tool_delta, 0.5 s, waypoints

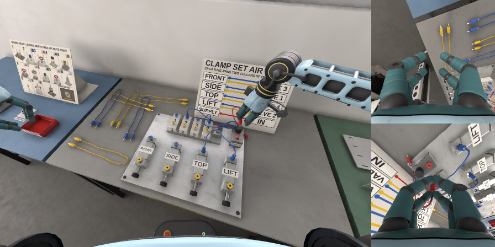R 226 422 352, -11 99 4, -78 -7 -62, 0, tips 19 -5 131, 19 6 132, -19 6 133, -19 -10 133. L -552 379 304, 12 99 -8, 55 0 83, 25, tips 19 20 131, 19 -20 131, -19 -20 131, -19 20 131. Base. Head -1 52. Camera 613, 0 79 62, 100 0 0

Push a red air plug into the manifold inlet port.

R449521521514451521500t500514492i500477487m500476486r500525487 L500500500t500500500i500500501m500500501r500500501 B500500500
